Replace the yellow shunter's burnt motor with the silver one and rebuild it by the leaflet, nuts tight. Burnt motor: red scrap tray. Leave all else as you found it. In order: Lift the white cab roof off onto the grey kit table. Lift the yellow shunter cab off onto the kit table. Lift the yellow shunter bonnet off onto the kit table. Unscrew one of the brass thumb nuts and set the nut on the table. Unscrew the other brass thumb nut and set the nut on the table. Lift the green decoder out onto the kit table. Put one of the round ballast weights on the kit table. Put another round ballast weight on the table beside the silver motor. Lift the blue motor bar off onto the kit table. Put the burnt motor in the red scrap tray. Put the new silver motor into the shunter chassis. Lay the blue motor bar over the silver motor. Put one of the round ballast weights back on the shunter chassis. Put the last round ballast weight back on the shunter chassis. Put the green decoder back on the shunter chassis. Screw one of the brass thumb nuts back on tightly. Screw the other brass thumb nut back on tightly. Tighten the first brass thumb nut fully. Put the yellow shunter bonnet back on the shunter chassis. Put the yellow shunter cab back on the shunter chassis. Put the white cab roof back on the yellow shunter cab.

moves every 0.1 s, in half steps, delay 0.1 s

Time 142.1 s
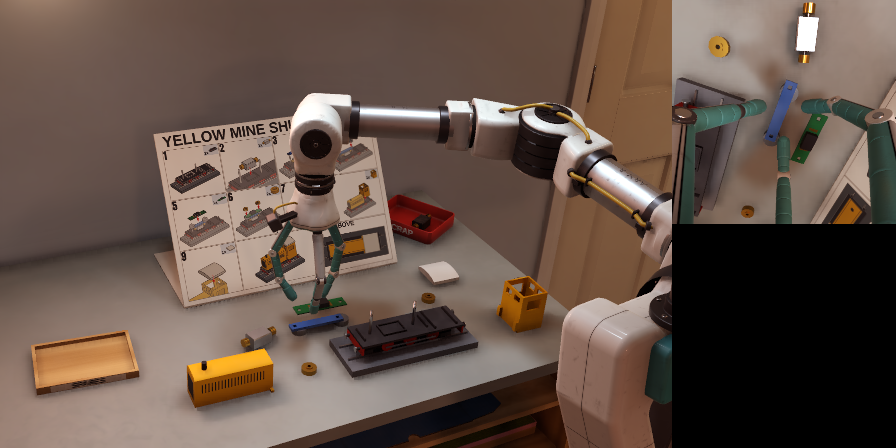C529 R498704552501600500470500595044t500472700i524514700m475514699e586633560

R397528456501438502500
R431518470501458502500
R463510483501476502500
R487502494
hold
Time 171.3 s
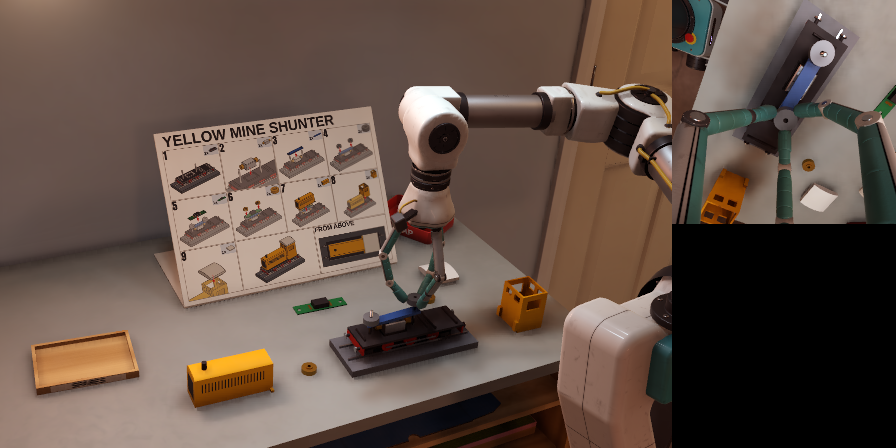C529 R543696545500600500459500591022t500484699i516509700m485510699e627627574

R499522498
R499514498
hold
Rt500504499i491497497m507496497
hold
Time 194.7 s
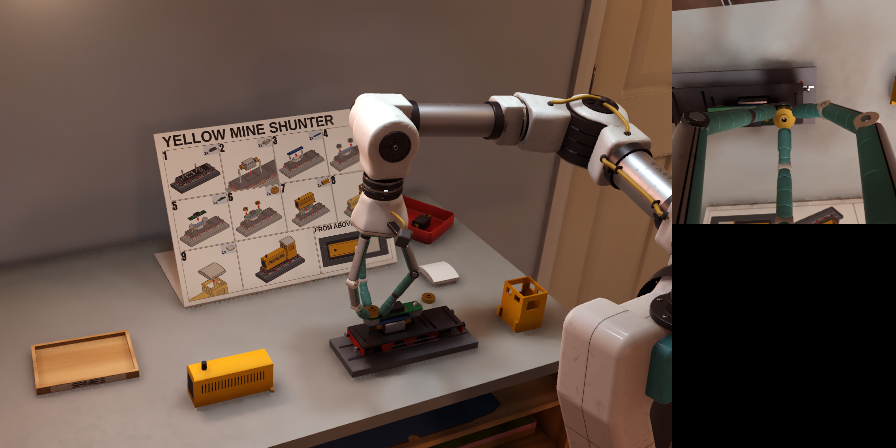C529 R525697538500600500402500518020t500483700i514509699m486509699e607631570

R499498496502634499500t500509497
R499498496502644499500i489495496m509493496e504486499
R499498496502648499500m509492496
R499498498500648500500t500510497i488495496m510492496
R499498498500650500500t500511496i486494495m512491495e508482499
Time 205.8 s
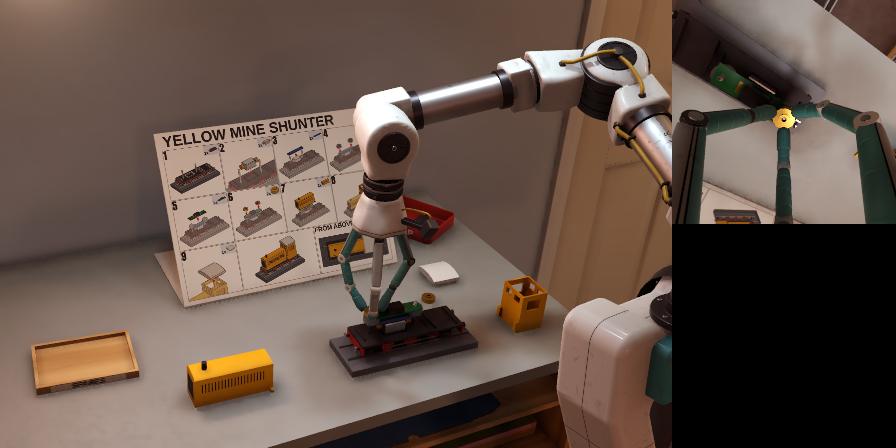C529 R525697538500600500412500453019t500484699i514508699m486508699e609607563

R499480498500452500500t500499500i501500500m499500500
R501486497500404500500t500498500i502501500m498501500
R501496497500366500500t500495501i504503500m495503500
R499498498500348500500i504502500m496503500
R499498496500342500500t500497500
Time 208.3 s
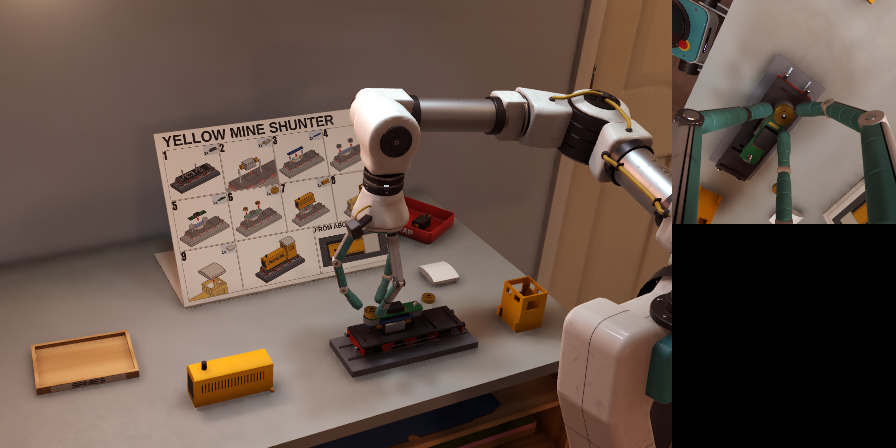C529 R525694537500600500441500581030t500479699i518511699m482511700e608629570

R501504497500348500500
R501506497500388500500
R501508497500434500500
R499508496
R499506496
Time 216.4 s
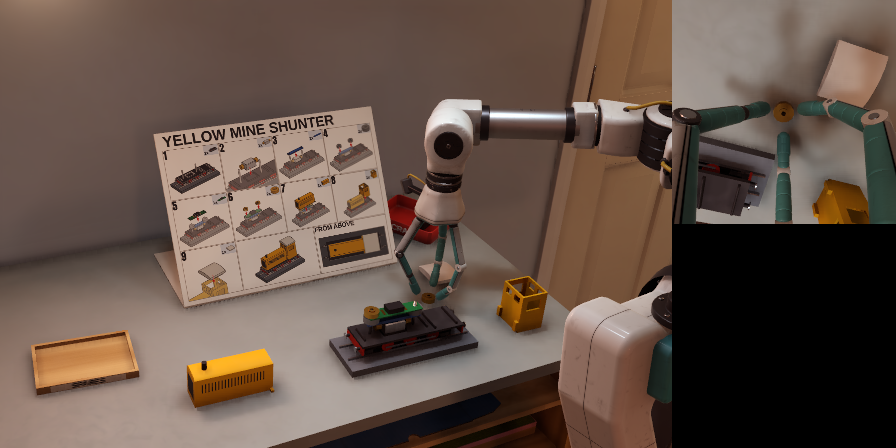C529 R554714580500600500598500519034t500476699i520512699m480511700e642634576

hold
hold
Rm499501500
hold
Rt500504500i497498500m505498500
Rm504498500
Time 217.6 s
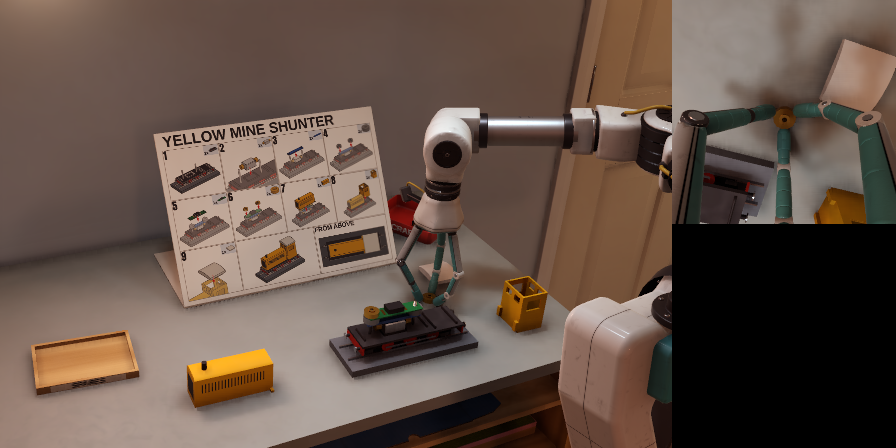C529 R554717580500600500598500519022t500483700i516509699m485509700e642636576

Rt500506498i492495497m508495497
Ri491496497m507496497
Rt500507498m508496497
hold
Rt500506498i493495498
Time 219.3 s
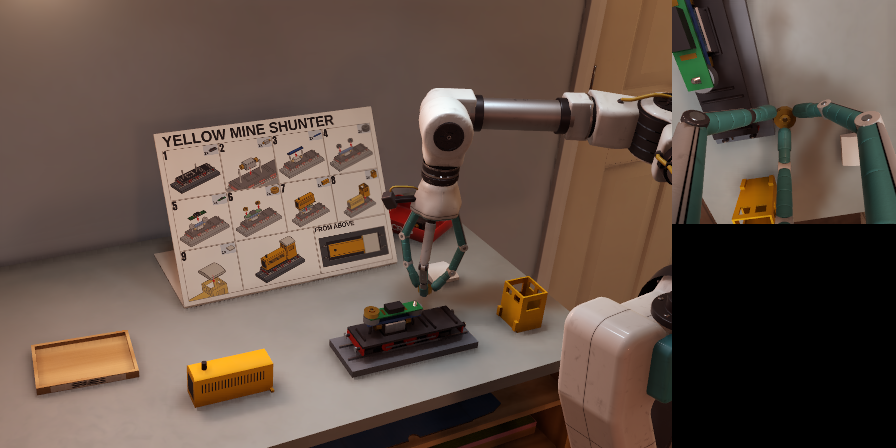C529 R549703565500600500518500598020t500484699i515509699m486509699e638630575

R479452435500356500500e473482496
R481454437500356500500e472490497
R481462437499356498500e465496497
R481468437500358500500i493494498m508496498e465500497
R482490445499374498500e470510499
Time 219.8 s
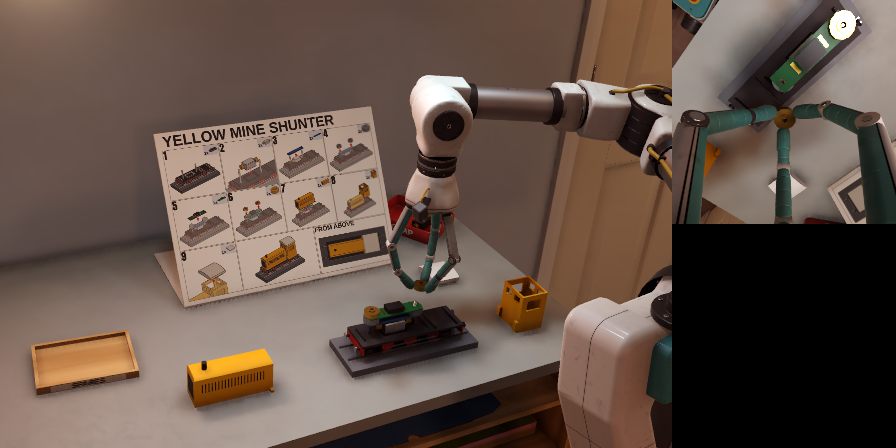C529 R546694553500600500428500569020t500484699i514509699m485508699e632627574

R485508454500398500500e479514501
R492516469500434500500
hold
hold
hold
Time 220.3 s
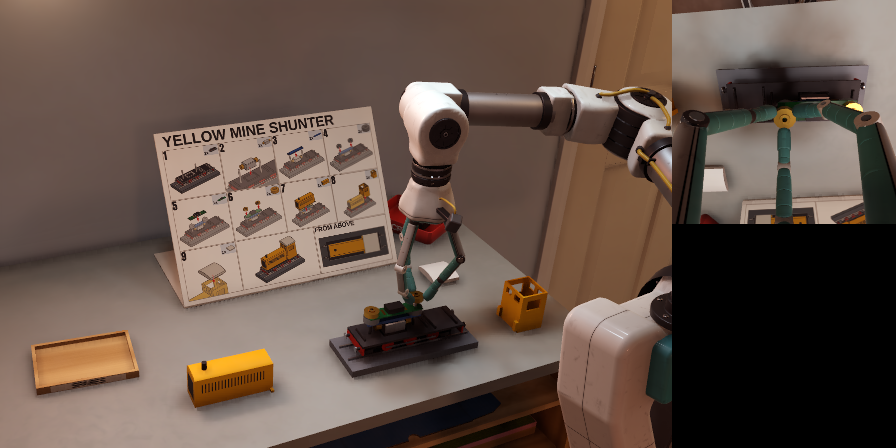C529 R543694545500600500401500512020t500484699i515509699m486508700e627628574

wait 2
R497498499
R497500499
R497502499t500505499i492496497m508495497
R499504498
R499504498
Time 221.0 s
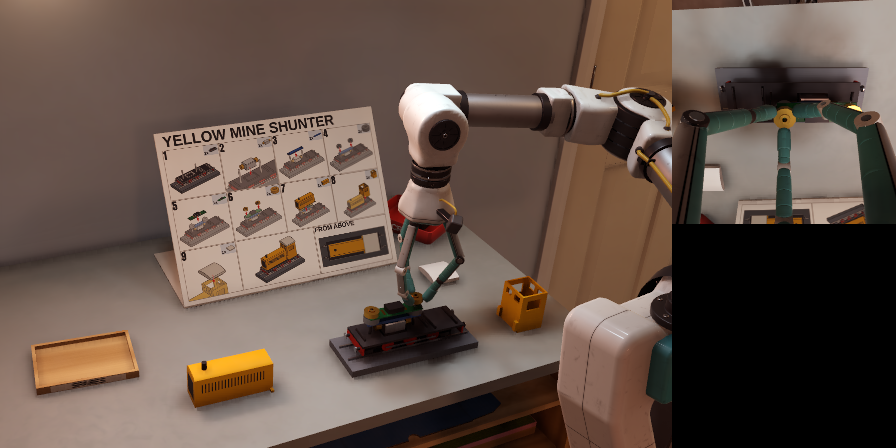C529 R543695545500600500401500510020t500484699i515509699m486508700e627629574

R499504498
hold
hold
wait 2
R501500496
R501502496
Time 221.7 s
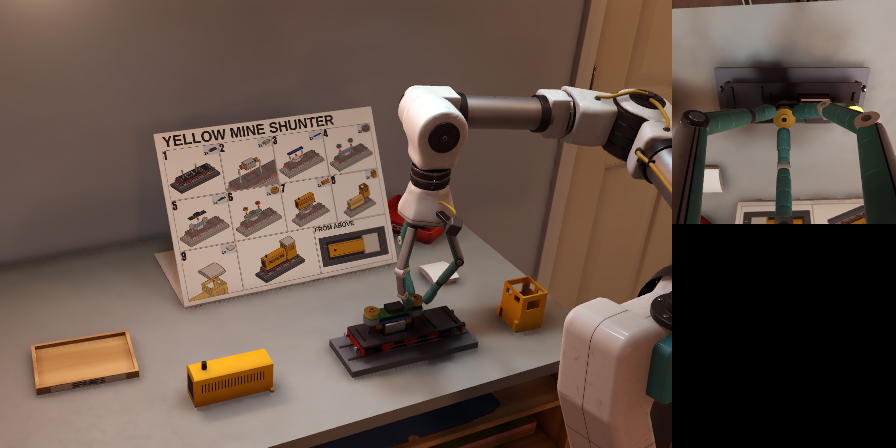C529 R543695546500600500401500510020t500484699i514509699m486508699e627629574

R499504496
R499504498500508500500
R499502498500544500500
R499500498500588500500
R499498496500624500500
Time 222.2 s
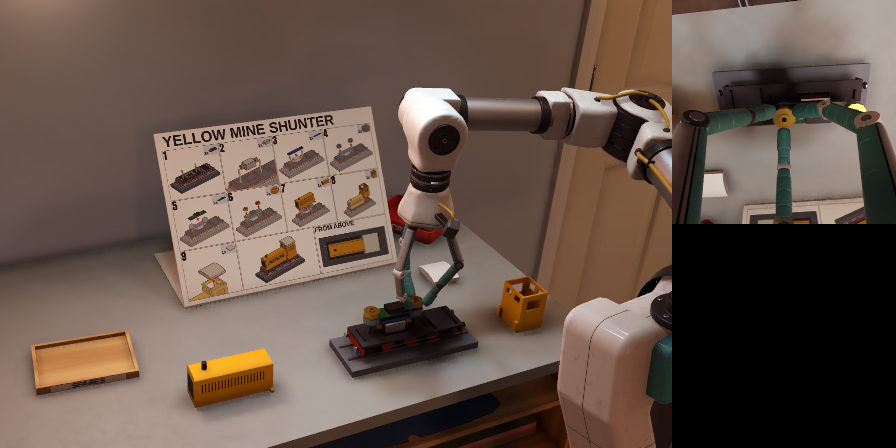C529 R543696546500600500402500521020t500484699i515508699m486508699e627630574

R499500496500642500500e503482497
R499500496500648500500
R499500498502650499500
R499498498500650500500
R499498498500650500500
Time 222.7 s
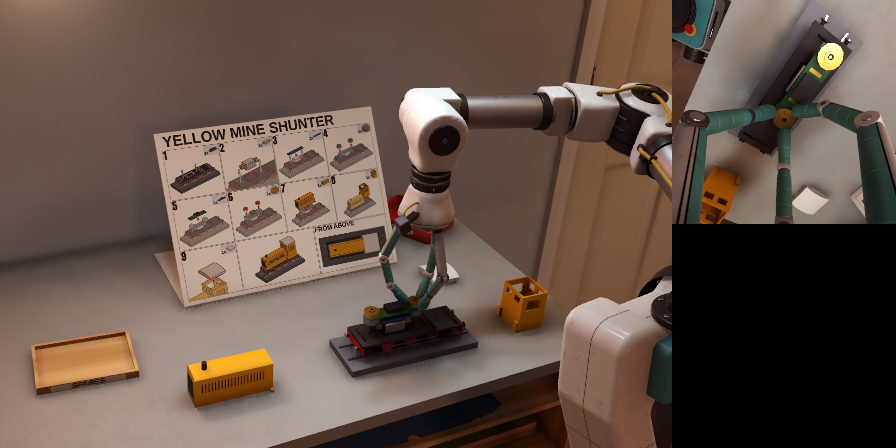C529 R543696546500600500461500592020t500484699i515508699m486508699e627627574

R499498498500650500500e503484497
R499498498500650500500
R499498498500650500500m506495498
R499498498500650500500e505482496
R499498498500650500500
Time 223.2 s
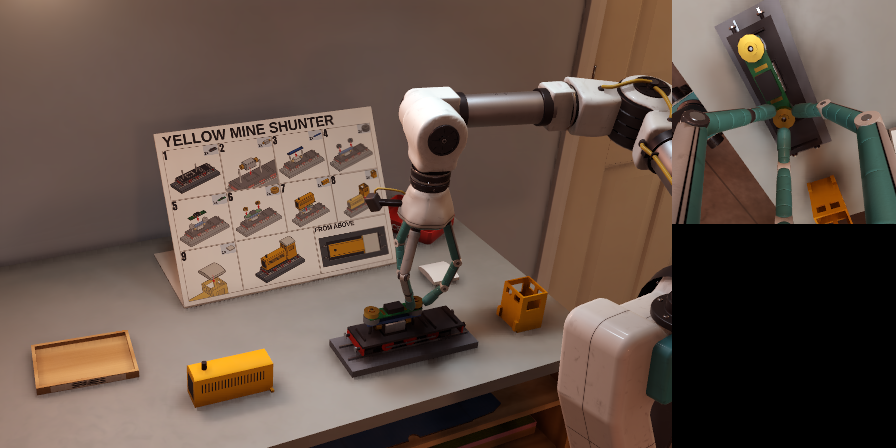C529 R543696545500600500558500582020t500483700i515508699m486508699e627623573

R499498498500650500500
R499500498502650499500e504476494
R499498498502650499500
R499498498500650500500
R499498498500650500500
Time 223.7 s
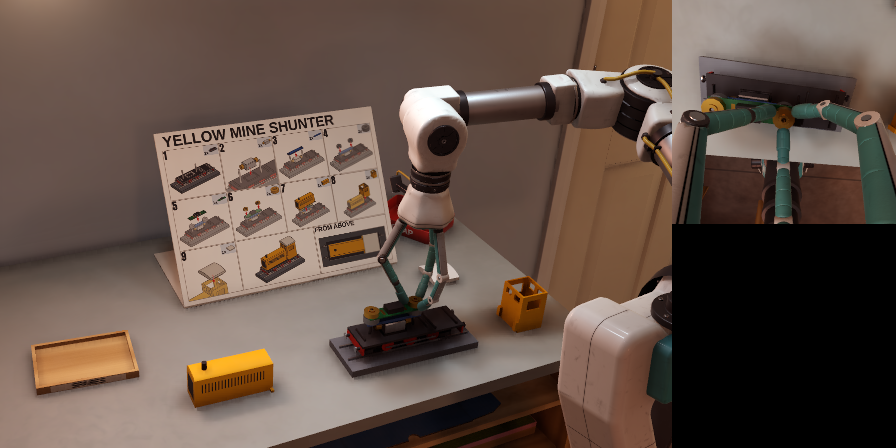C529 R543696545500600500600500493020t500483700i514508699m485508700e628619572

R499500498500650500500e504478494
R499498498500650500500
R499498496500650500500
R499500496500650500500e501470489
R499500498500650500500t500506498i493496498m508495497
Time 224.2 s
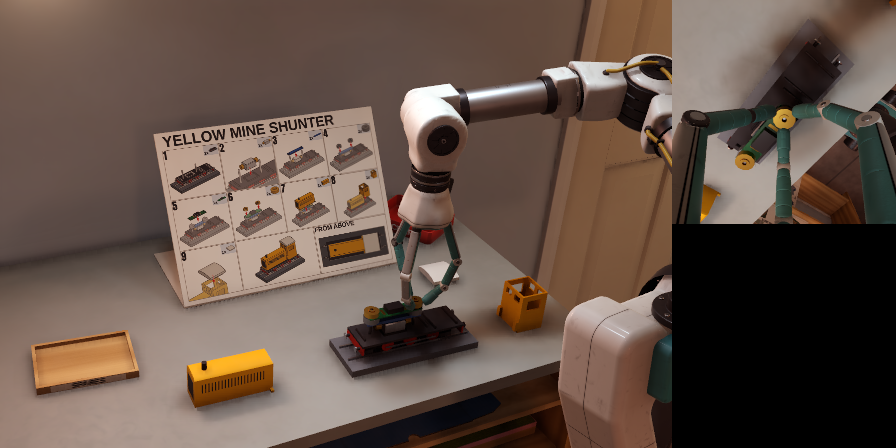C529 R543696546500600500547500411020t500484699i514508699m485508700e628614571

R499498498500650500500
R499498498500650500500i493498498m504489497
R499498498500650500500
R499498498500650500500
R499498498500642500500e497466484
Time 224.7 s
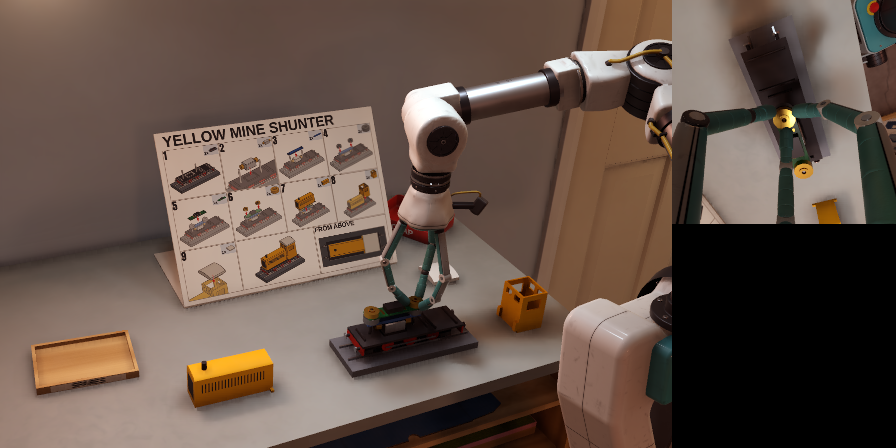C529 R543697546500600500449500414020t500484699i514508699m487509699e628608568

R499498498500604500500
R499498498500560500500
hold
hold
R499498498500502500500
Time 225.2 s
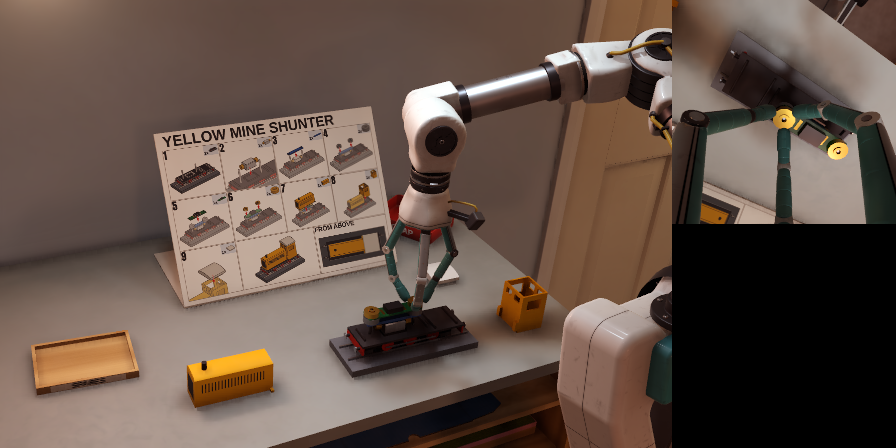C529 R543697546500600500411500454020t500484699i514509699m486508699e627603566

hold
R499494498t500503499i497498499m503496499
R499484498t500501500i499500500m500500501
R499480498500474500500t500499500i501501500m499500500
R499480496500428500500t500498500i501501500m499501500
R501490496500382500500t500497500i502501500m498502499
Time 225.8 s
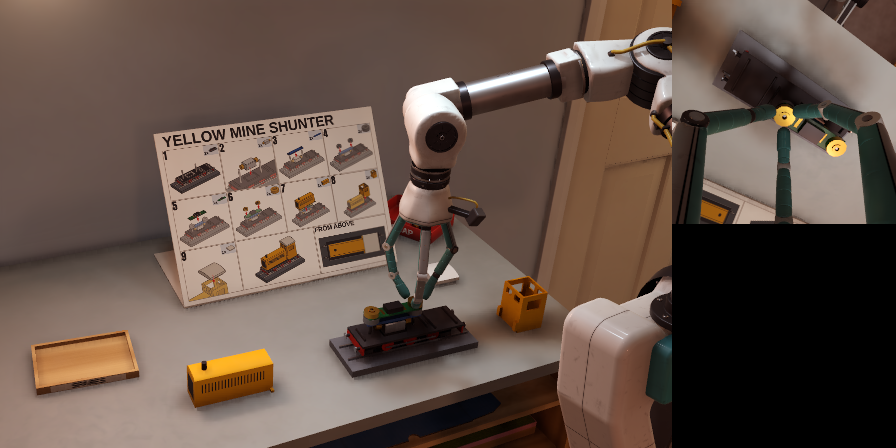C529 R543695546500600500414500449021t500483699i515509699m485508700e627603566

R499496496500354500500t500496500i503501500m497502500
R501498497500342500500
R499498496500340500500m498501500e503536516
R499498496502338499500
R499498496502338499500
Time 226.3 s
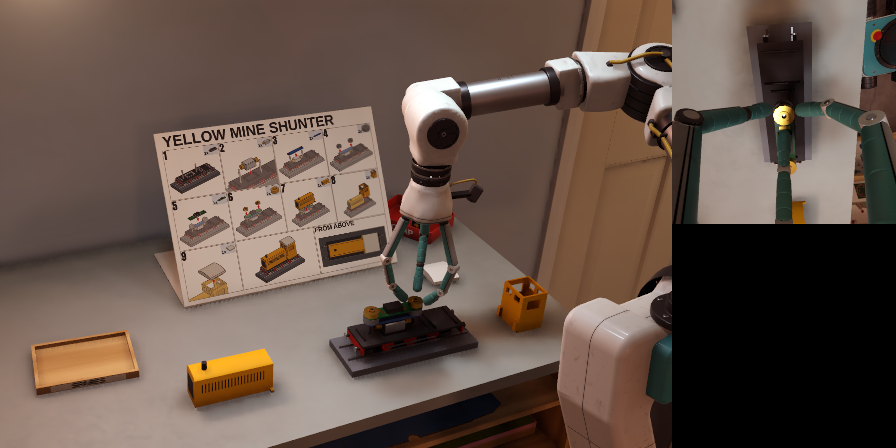C529 R543694545500600499494499400029t500479699i518511699m482510699e628609569

R499498496502338499500
R499498498500338500500e506532513
R499498498500338500500
R499498498500338500500
R499498496500338500500e501528508
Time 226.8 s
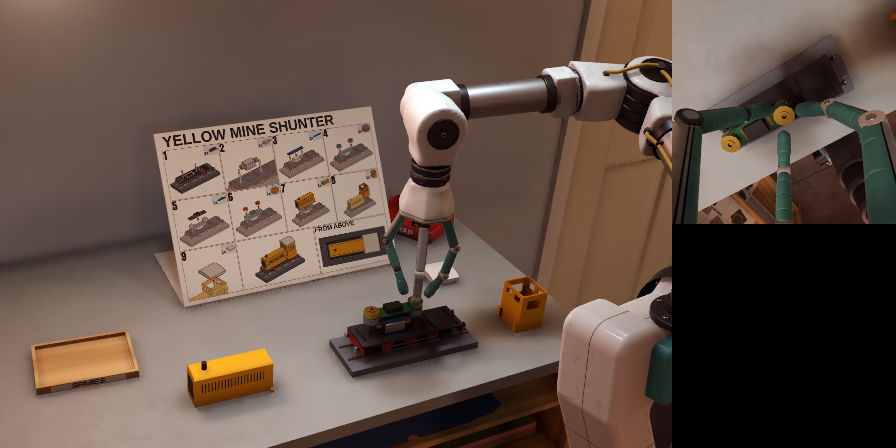C529 R543694546500600500587500450029t500479699i518511699m482511699e628615571

R499498496500338500500
R501498496500338500500
R501500497500338500500
R499500498500338500500
R499498498500338500500e504524507
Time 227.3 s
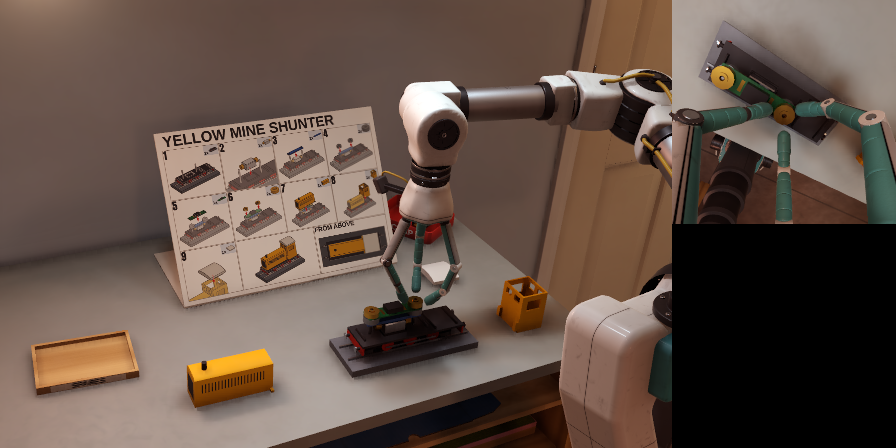C529 R543694545500600500584500555029t500479699i518511699m482511699e627621573

R499498496500338500500
R499496496500338500500
R499496498500338500500e504520505
R499498498500338500500
R499498498500338500500
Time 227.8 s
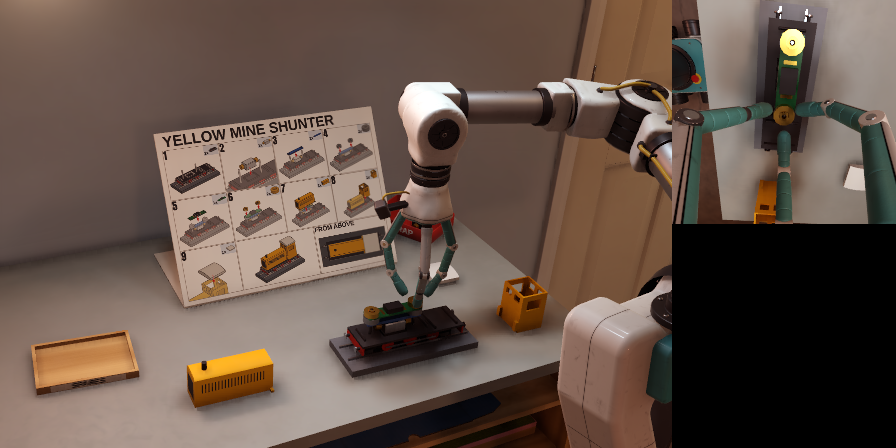C529 R543694545500600500489500599029t500479699i518511699m482511699e627625574

R499500498500338500500
R499500496500338500500e501518504
R501502496500338500500
R499504496500364500500
R499508498500412500500
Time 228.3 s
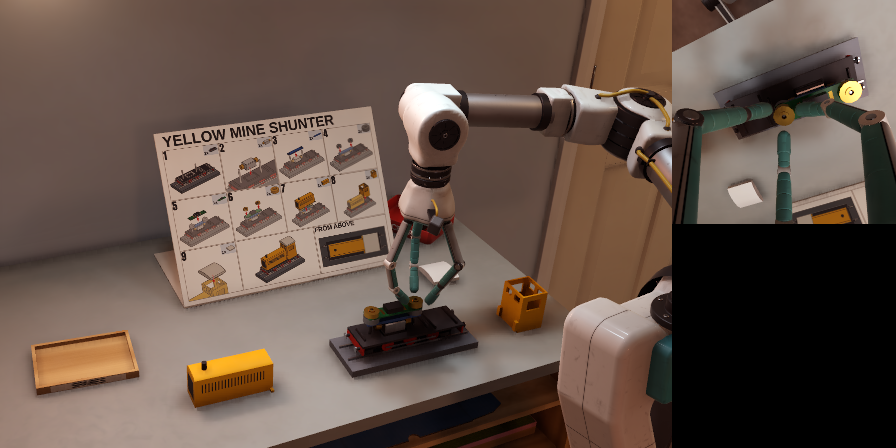C529 R543694545500600500406500535029t500479699i518511699m482511699e627629574

R499510498500456500500
R499508498
R499504496
hold
hold
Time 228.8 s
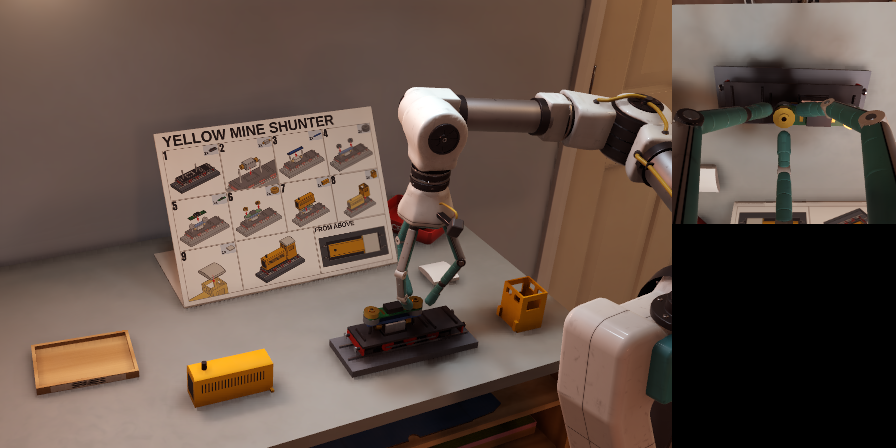C529 R543696545500600500400500507029t500479699i518511699m482511699e626631575

hold
Rt500502500i498499500m502499500
Rt500505500i496498500m504498500
hold
Rt500505500i497498500m504498500
Rt500499500i496498500m504498500
Rt500502499i498498499m502498499
Rt500507497i493496497m507496497
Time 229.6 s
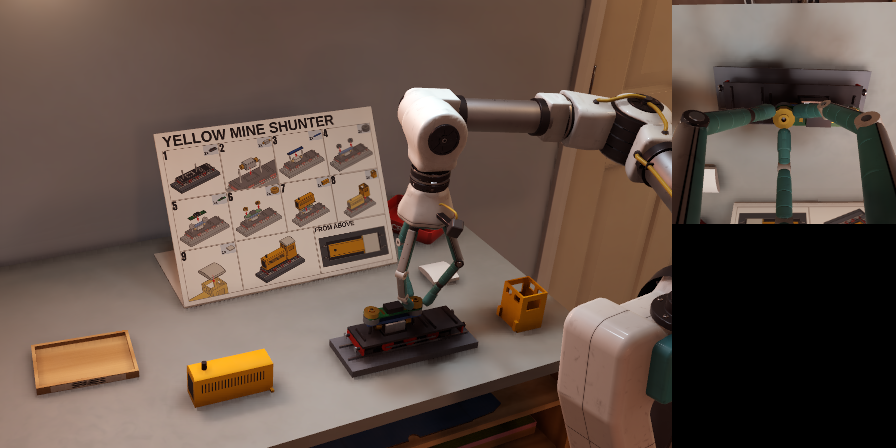C529 R543696545500600500400500507022t500482699i515508699m485508700e626631575

Rt500512496i488493495m512493495
R501498497502508499500i487492495m513493495
R499498498502546499500m513492495
R499498498500590500500
R499498498500626500500i486493495e508488499
R499500498500644500500m511491495
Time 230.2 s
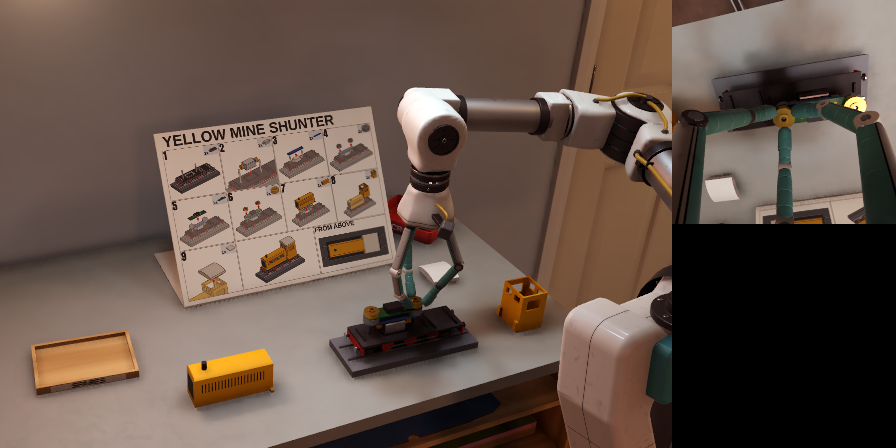C529 R543696545500600500406500534019t500484699i514507699m487509699e626631574

R499498496500650500500
R499500496500650500500
R499500498500650500500e506486498
R499498498500650500500
R499498498500652500500
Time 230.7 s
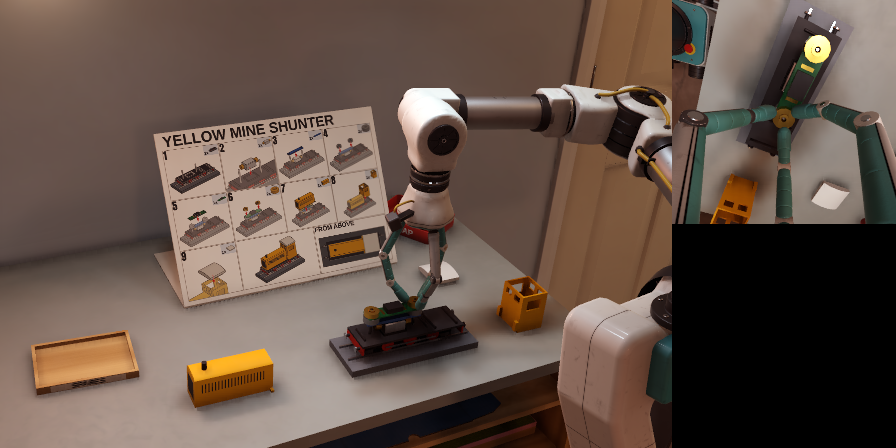C529 R543696545500600500478500598019t500484699i514508699m486508699e627628574

R501500496500652500500e505480496
R499500496500652500500
R499498496502652499500
R499498496500650500500
R499498498500650500500
